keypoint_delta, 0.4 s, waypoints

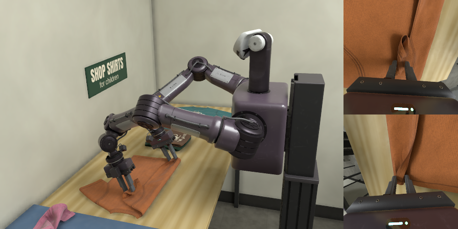R -27 726 1387, 43 89 -15, -84 45 28, 22. L -198 725 1127, 33 94 -11, 89 -35 -30, 23. Base. Camera 1539, -1 35 94, 100 4 0

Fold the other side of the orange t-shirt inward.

R513490496474520508450512516 L504496498486510505466506511 B500499500
